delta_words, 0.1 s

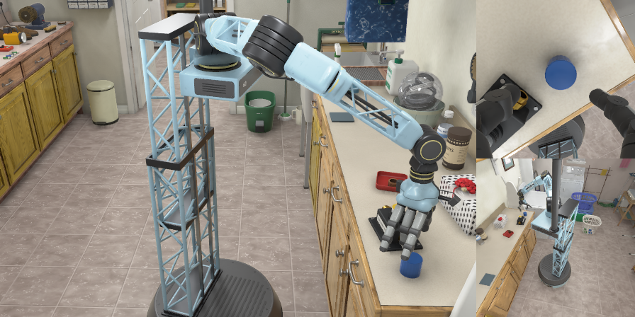R 481 836 1107, 5 100 -4, -68 0 -73, 88, tips 0 -57 176, 30 125 157, 0 54 178, -30 124 157. Base. Camera 962, -1 47 88, 100 2 0

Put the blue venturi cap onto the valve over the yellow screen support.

R down 27 near 8 tipaway 2 tipleft 2 open 1t500500500i500500500m500500500r500500500 B500500500
